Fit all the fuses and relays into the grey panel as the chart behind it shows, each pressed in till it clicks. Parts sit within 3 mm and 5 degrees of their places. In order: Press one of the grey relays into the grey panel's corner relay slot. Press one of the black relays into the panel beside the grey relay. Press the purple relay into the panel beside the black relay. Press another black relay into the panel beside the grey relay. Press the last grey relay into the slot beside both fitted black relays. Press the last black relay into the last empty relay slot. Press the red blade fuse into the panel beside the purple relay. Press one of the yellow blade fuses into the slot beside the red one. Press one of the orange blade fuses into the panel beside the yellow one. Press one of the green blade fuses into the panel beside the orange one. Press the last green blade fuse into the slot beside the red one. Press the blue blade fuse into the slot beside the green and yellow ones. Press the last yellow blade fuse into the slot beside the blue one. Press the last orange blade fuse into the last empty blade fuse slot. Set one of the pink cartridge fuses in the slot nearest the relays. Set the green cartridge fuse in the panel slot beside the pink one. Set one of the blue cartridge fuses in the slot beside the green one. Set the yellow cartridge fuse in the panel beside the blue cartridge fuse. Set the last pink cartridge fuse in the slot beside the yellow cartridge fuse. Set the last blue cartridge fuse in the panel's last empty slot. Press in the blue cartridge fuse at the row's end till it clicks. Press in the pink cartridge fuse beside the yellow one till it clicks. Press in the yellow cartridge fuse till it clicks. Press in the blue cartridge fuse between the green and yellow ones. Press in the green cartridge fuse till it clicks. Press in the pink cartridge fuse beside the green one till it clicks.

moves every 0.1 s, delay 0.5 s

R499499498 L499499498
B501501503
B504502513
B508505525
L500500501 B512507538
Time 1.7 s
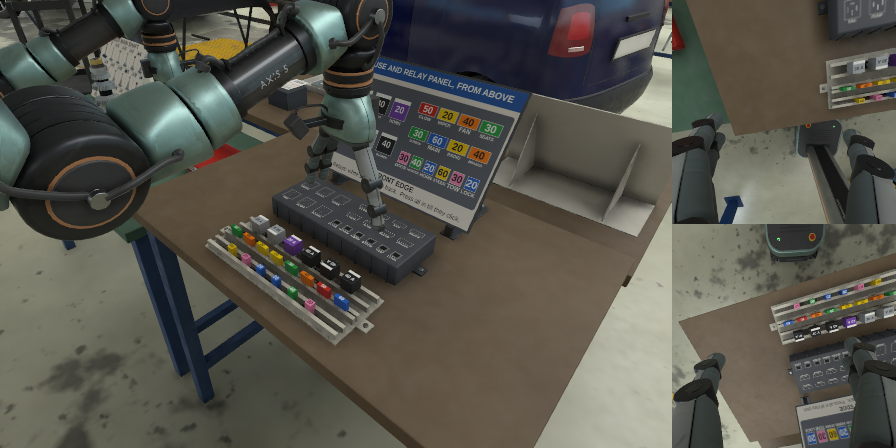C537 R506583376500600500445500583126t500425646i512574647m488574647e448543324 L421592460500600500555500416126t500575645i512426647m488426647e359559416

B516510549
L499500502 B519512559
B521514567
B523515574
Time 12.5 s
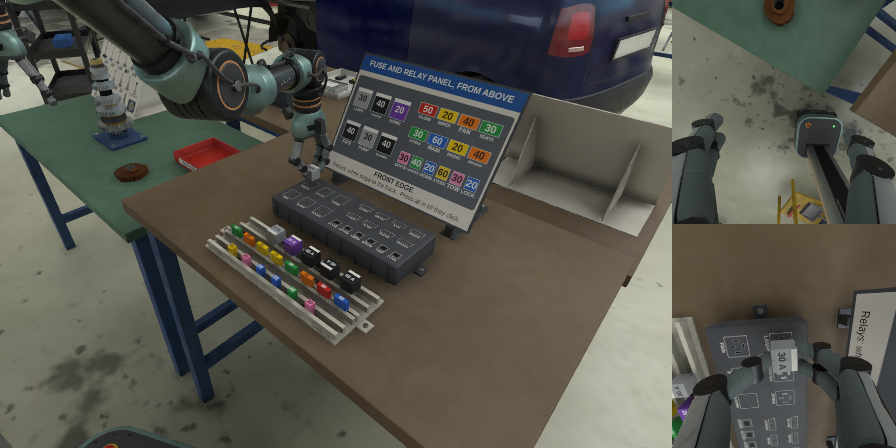C537 R490624471504600504569495572021t500481644i512519646m488519646e457551396 L321592499500600500595500470126t500575645i512426647m488426647e300559426

R499503499
R500504499
R500504499
R500503498
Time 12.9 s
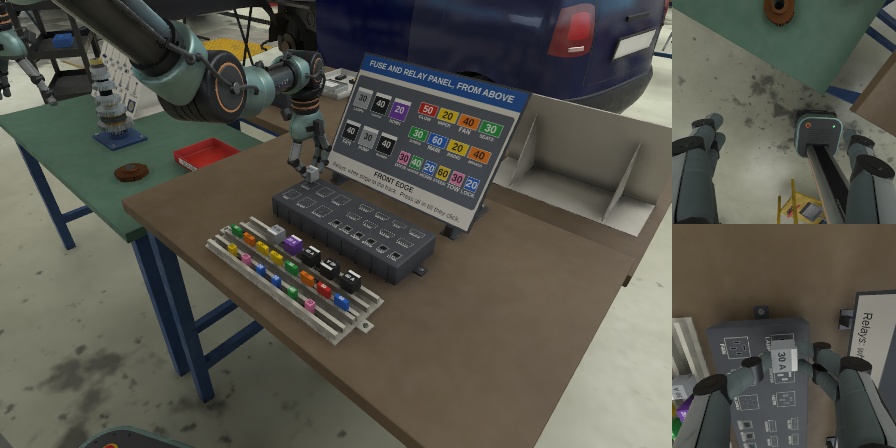C537 R489625471504600504568494573021t500481644i512519646m488519646e456552396 L321592499500600500595500470126t500575645i512426647m488426647e300559426

hold
hold
R499505497t500529485i500475489m500475489
R499509497
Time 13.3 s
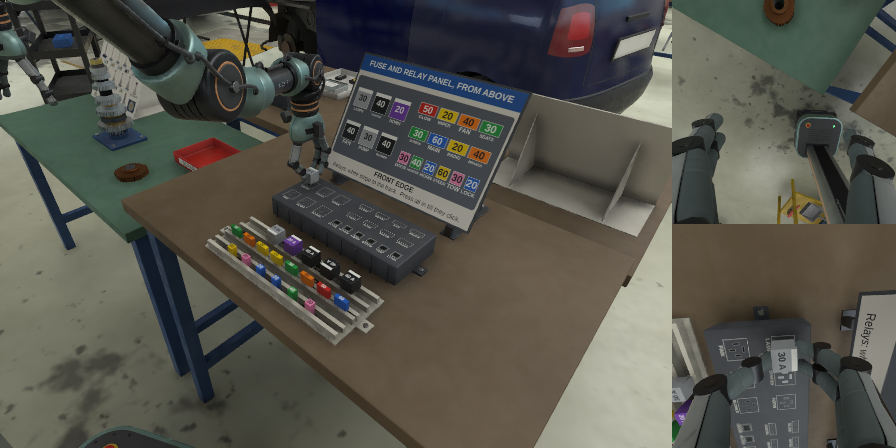C537 R489627471505600504568494573021t500481644i512519646m488519646e456551397 L321592499500600500595500470126t500575645i512426647m488426647e300559426

R499511497
R499512496
R500512496
R500509497
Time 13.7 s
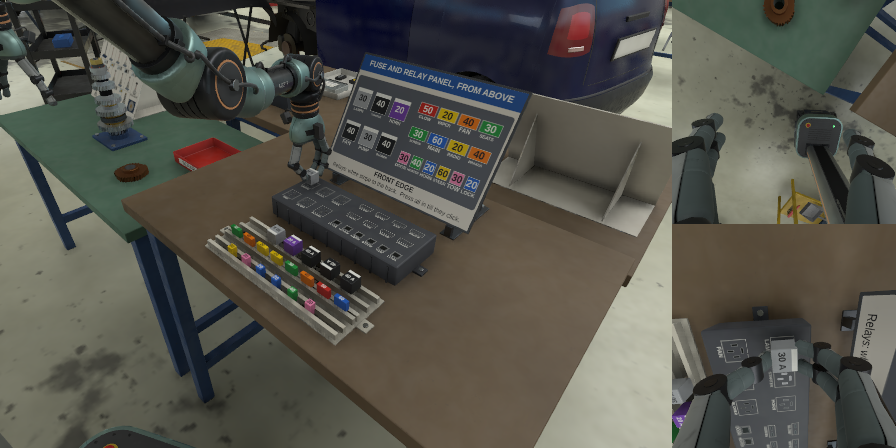C537 R489627471505600504568494573021t500481644i512519646m488519646e456551397 L321592499500600500595500470126t500575645i512426647m488426647e300559426

R499504497t500530484i500476490m500476490
R499500497
R500498498
R500496498
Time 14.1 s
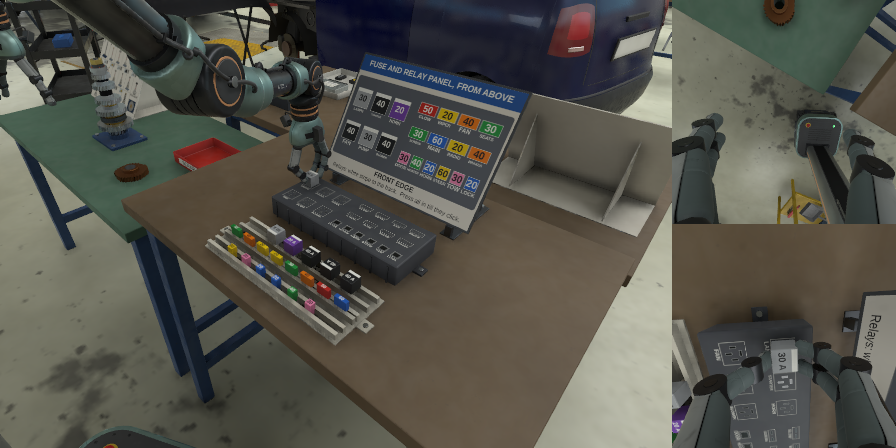C537 R489629471505600504568493573021t500481644i512519646m488519646e456550398 L321592498500600500595500470126t500575645i512426647m488426647e300559426

hold
hold
Rt500523489i500482493m500481493
Rt500508497i500493498m500493498
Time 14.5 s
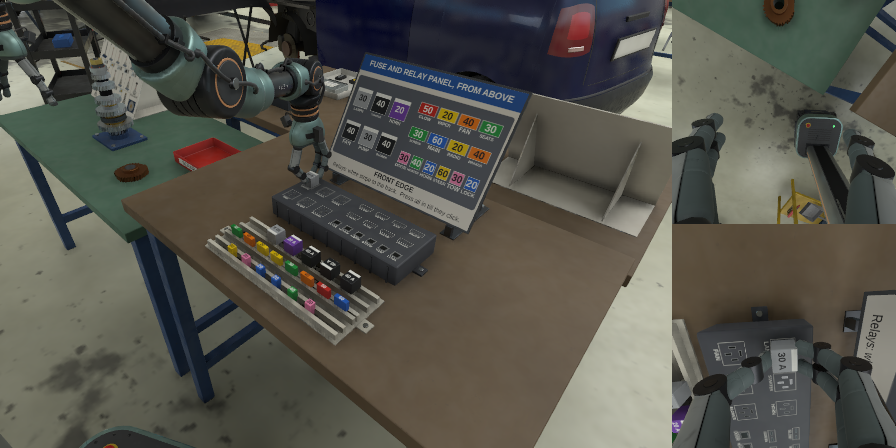C537 R489629471504600504568494573021t500481644i512519646m488519646e456551397 L321592499500600500595500470126t500575645i512426647m488426647e300559426

Rt500499500i500501500m500501500
Rt500498500i500502500m500502500
Rt500498500i500503500m500503500
Rt500497500i500504500m500504500
Rt500495500i500504500m500505500
Ri500504500
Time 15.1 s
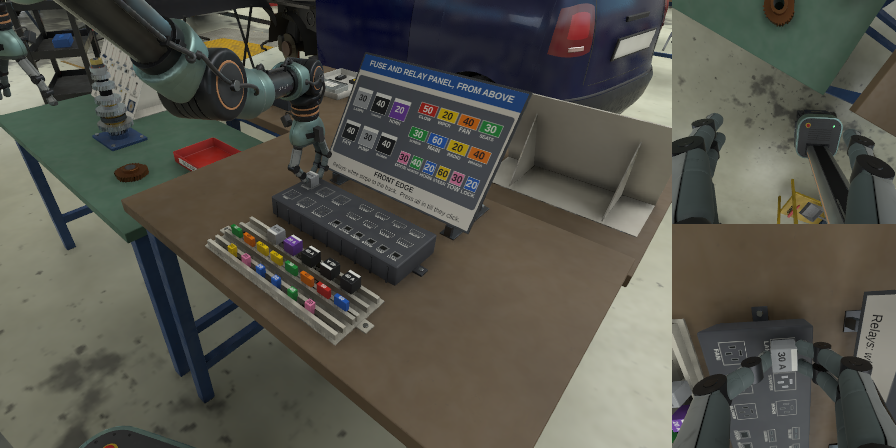C537 R489629471504600504568494573023t500480644i512520646m488520646e456551397 L321592499500600500595500470126t500575645i512426647m488426647e300559426

Rt500497501
Rt500498501
hold
hold
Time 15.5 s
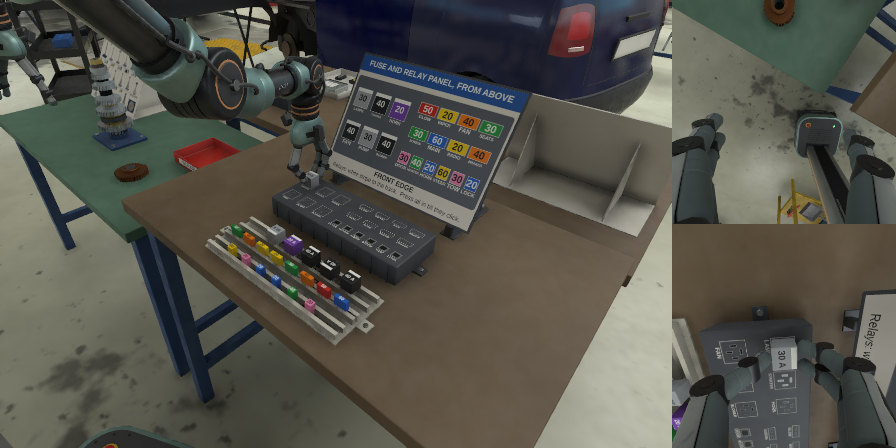C537 R489628471505600504568494573029t500477645i512523646m488523646e456551397 L321592499500600500595500470126t500575645i512426647m488426647e300559426

R499497498
R499489495
R500481490
R502477478
R502478465
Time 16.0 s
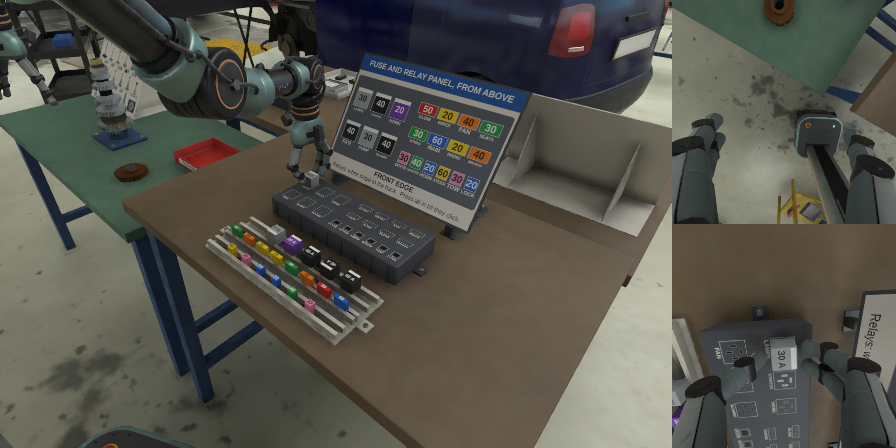C537 R489628471504600504568494573038t500472645i512527646m488527646e456551397 L321592499500600500595500470126t500575645i512426647m488426647e300559426

R502482454
R503487448500500501500
R503493444
R503498445
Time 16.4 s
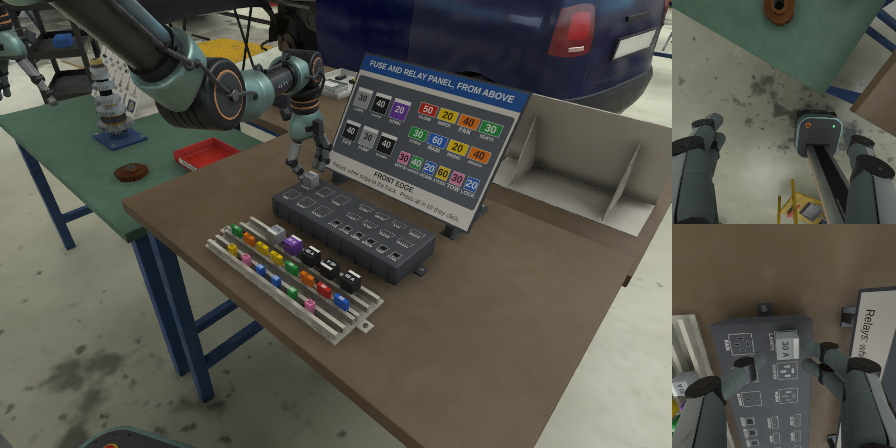C537 R489622467505600504568494573038t500472646i512527646m488527646e456556391 L321592499500600500595500470126t500575645i512426647m488426647e300559426

R503501445
R504503444
R503509444
R503514448
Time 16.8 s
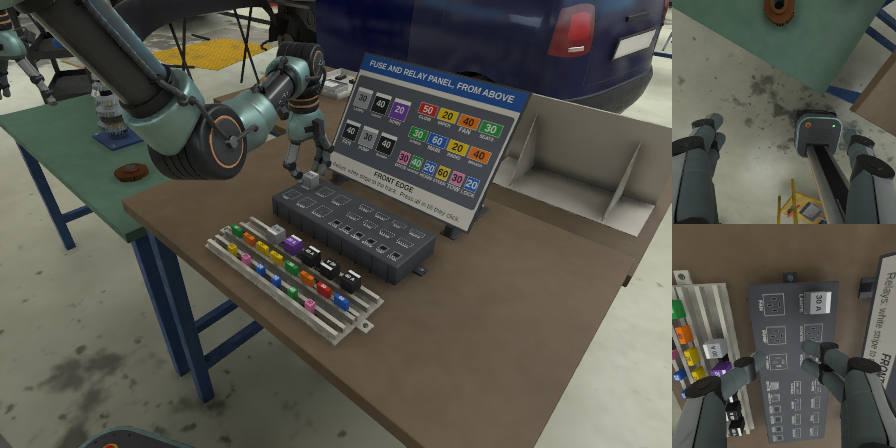C537 R490616446504600505568494573038t500472646i512527646m488527646e459565369 L321592499500600500595500470126t500575645i512426647m488426647e300559426

R502521457
R501525469
R500523482
R500516492
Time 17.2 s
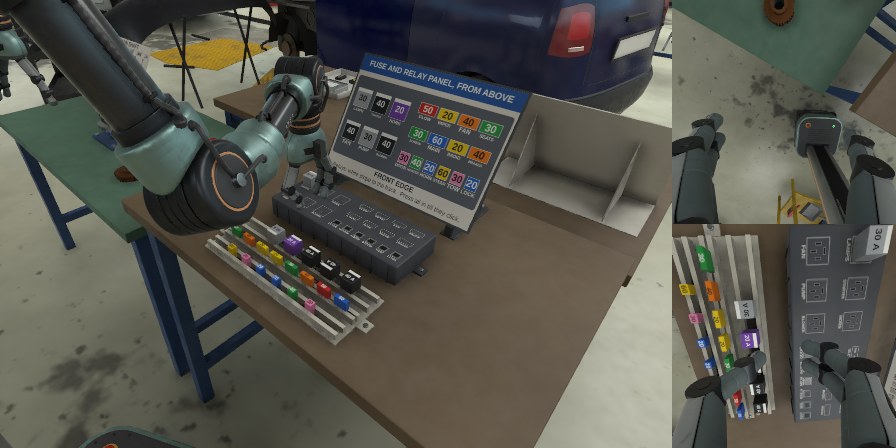C537 R491618423504600504568494573038t500472646i512527646m488527646e467564344 L321592499500600500595500470126t500575645i512426647m488426647e300559426

R499508499
hold
R500499499
hold
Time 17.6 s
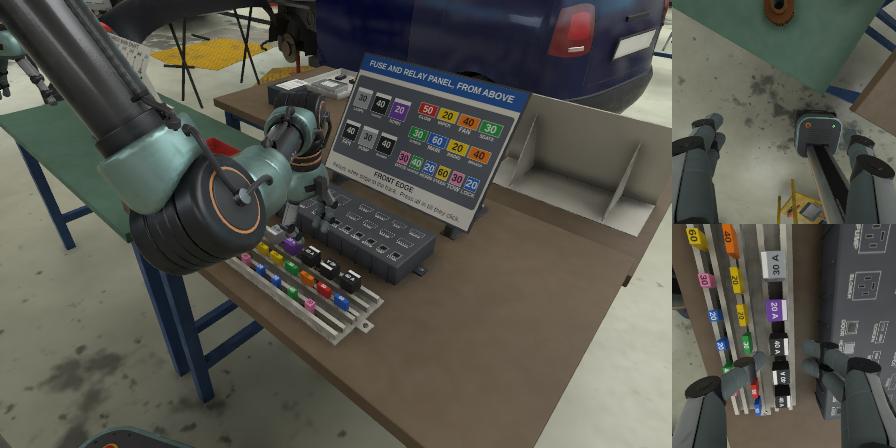C537 R491628409504600504568494573038t500472646i512527646m488527646e469561330 L321592499500600500595500470126t500575645i512426647m488426647e300559426

hold
R499502499
R499507500500501500500
R500511501
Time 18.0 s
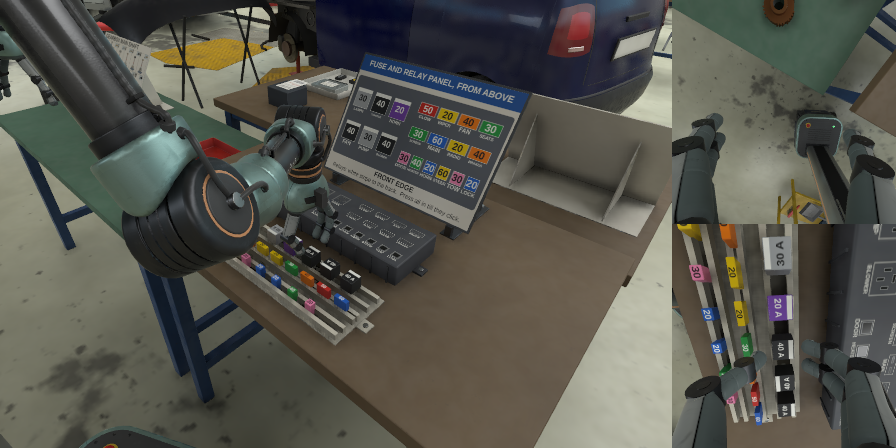C537 R491630409504600504568495573038t500472646i512527646m488527646e468562331 L321592499500600500595500470126t500575645i512426647m488426647e300559426

R500513500
R500511499
R499507499
R499503499
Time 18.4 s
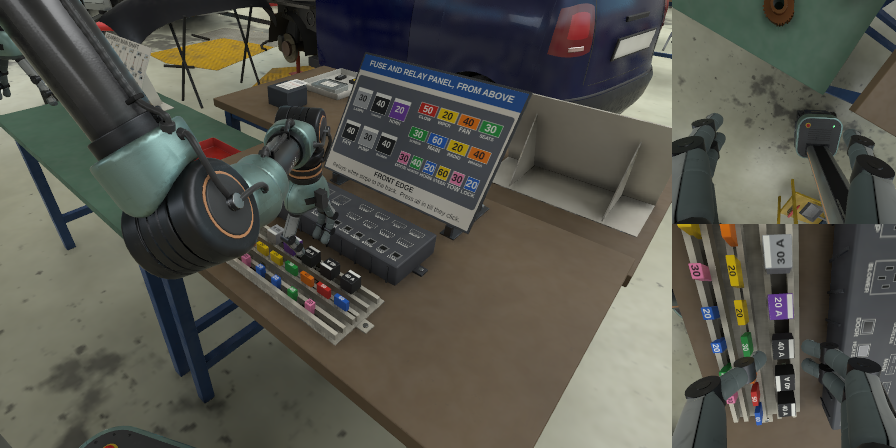C537 R491632409504600504569495572038t500472646i512527646m488527646e467562331 L321592499500600500595500470126t500575645i512426647m488426647e300559426

hold
hold
Rt500502500i500499500m500499500
Rt500505500i500496500m500496500
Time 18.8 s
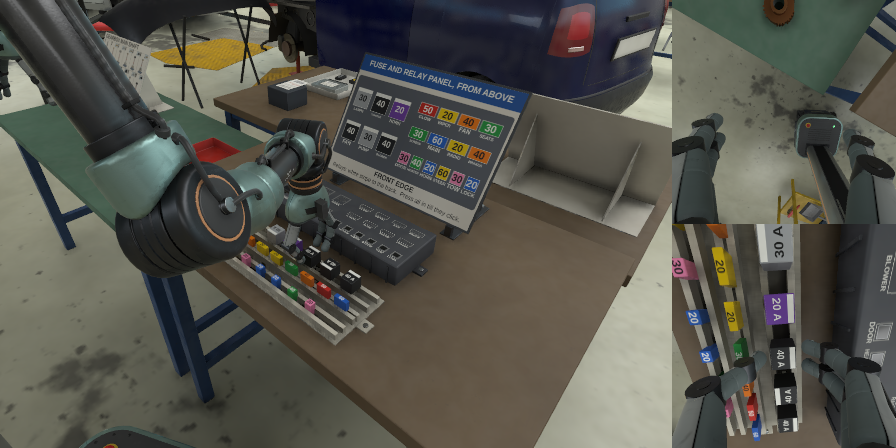C537 R491636410504600504569495572038t500472646i512527646m488527646e465564332 L321592499500600500595500470126t500575645i512426647m488426647e300559426

Rt500505500
Rt500505500i500496500m500496500
Rt500505500i500496500m500496500
Rt500505500i500496500m500496500
Rt500502500i500496500m500496500
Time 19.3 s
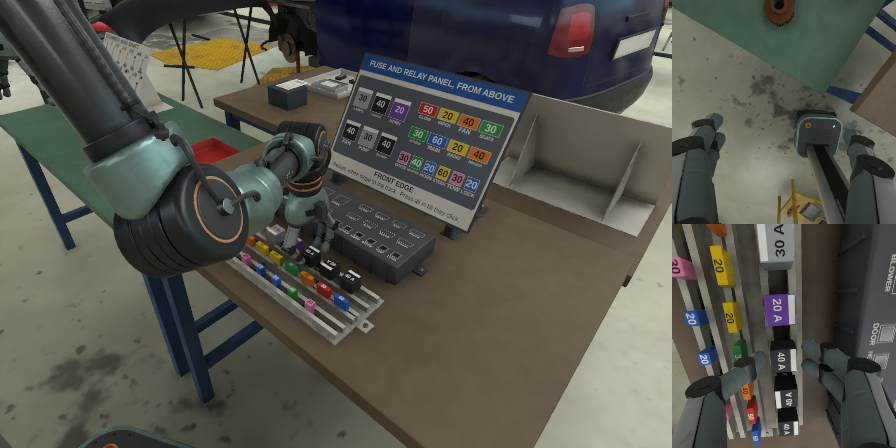C537 R491637409504600504569495572035t500474645i512526646m488526646e465564332 L321592499500600500595500470126t500575645i512426647m488426647e300559426

Rt500508497i500495498m500494498
Rt500521491i500486495m500485495
Rt500531483i500477490m500477490
Rt500532482i500476490m500475489
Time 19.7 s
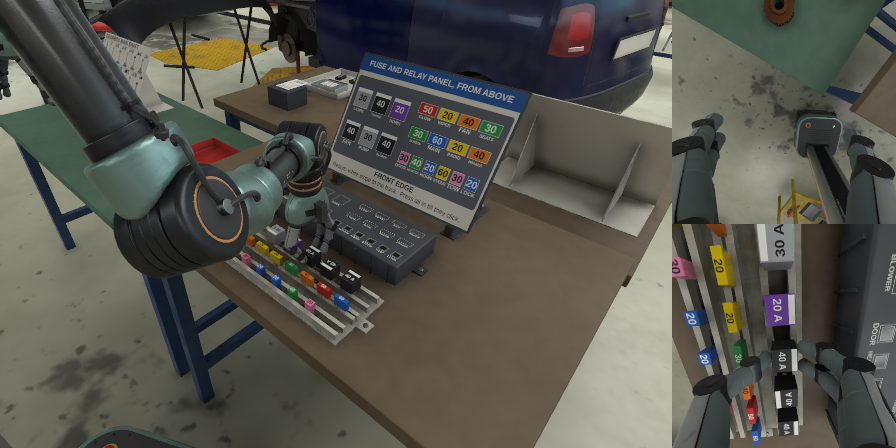C537 R491637409504600504569495572026t500479646i512522646m488522647e465564332 L321592499500600500595500470126t500575645i512426647m488426647e300559426

R500492500t500531483i500475490
R500482501t500530484m500474489
R501473512
R503469528
R505473543
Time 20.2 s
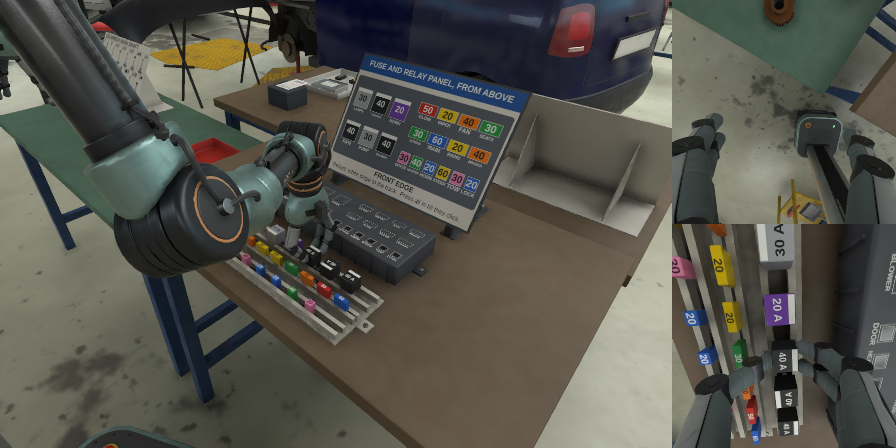C537 R491637409504600504569495572022t500482645i512521646m488521646e465564332 L321592499500600500595500470126t500575645i512426647m488426647e300559426

R505483551
R505491555
R506496556
R506498555
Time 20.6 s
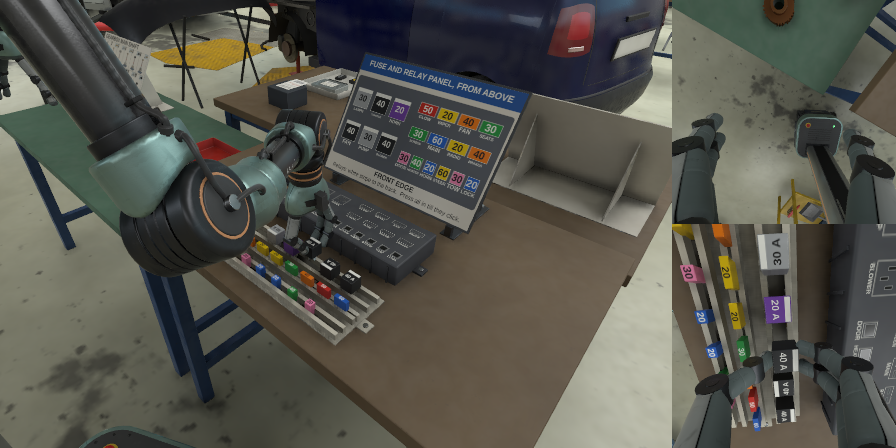C537 R492629413504600504569494572021t500482644i512521646m488521646e468563337 L321592499500600500595500470126t500575645i512426647m488426647e300559426

R506498555
R505498549
R504500539501499500500
R503502527
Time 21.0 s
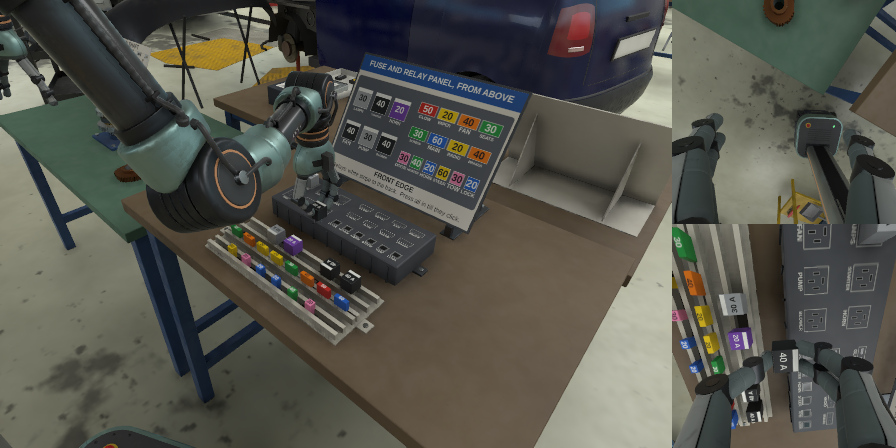C537 R495623435503600504569495572021t500482644i512521646m488520646e464565361 L321592499500600500595500470126t500575645i512426647m488426647e300559426

R501503512
R501502503
hold
R500499498
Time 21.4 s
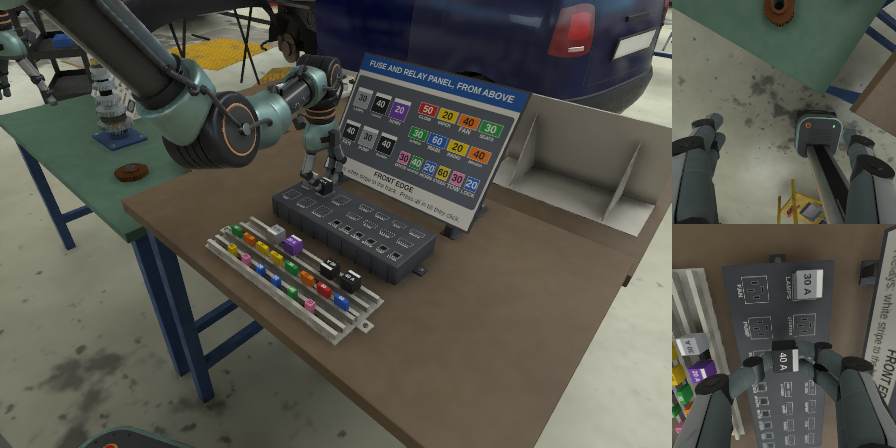C537 R497623457503600503569495572021t500482644i512521646m488520646e462557385 L321592499500600500595500470126t500575645i512426647m488426647e300559426

hold
hold
R499500499500501499500
R498502498500501498500
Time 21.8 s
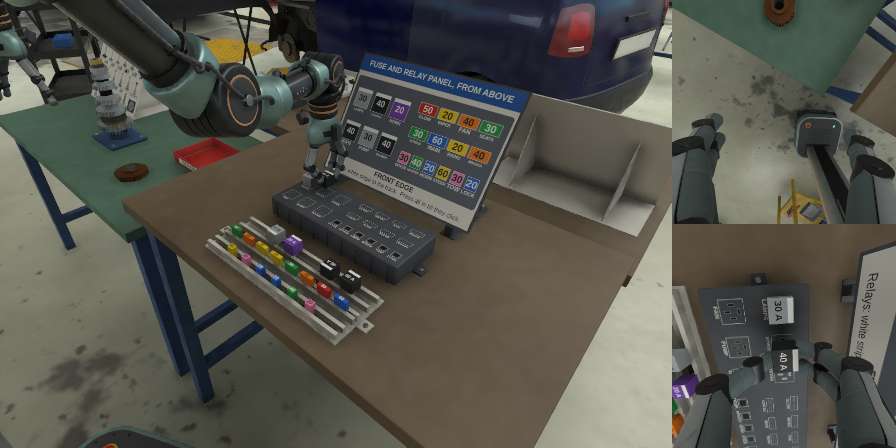C537 R498624463503600504568495573021t500482644i512521646m488520646e462554389 L321592499500600500595500470126t500575645i512426647m488426647e300559426

R498502497
R499501497
R500502499
R500504499
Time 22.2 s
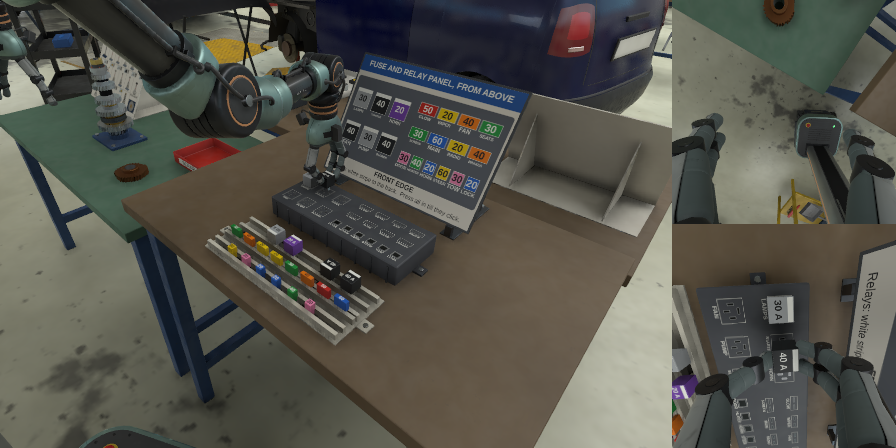C537 R498624463503600504569495573021t500482644i512521646m488520646e462555389 L321592499500600500595500470126t500575645i512426647m488426647e300559426

R499504499
R499504499
R500503498
R500502498499500500500
